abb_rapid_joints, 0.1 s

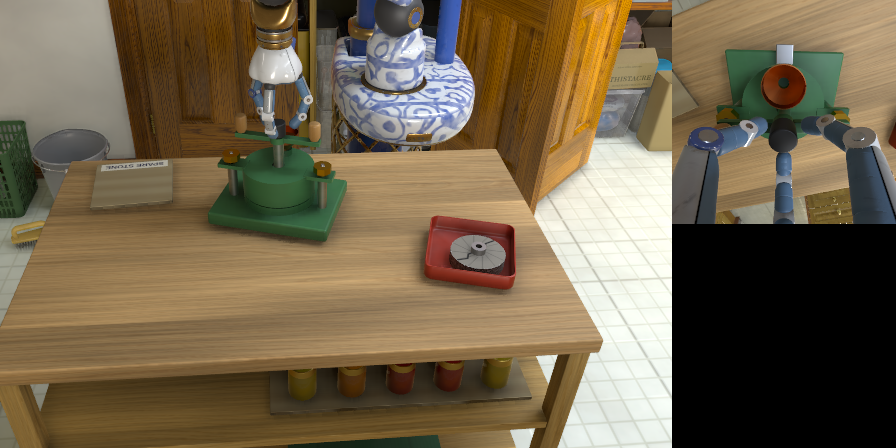R joints 53 31 27 83 -14 70 -67, 478 -285 187, 0 0 -100, 73 69 0, 41, tips 0 -28 147, 25 14 147, -25 14 147. Torso joints 524. Base. Camera 1572 -287 761, -80 8 -59, 9 100 2
MoveAbsJ [52.8,30.6,27.1,83.1,-14.4,69.9,-67.2], vmax, fine, tool0;
g_MoveTo 41.2;
Set_thumb [0.0,-28.3,147.0];
Set_index [25.3,14.3,146.5];
Set_middle [-24.7,14.0,146.9];
Set_torso [524.3];
Set_base [0.0,0.0,0.0];

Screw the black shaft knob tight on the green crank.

MoveAbsJ [56.4,31.7,32.8,83.1,-17.8,70.4,-94.3], vmax, fine, tool0;
g_MoveTo 41.3;
Set_thumb [0.0,-28.4,147.0];
Set_index [25.6,14.5,147.0];
Set_middle [-24.8,14.0,146.8];
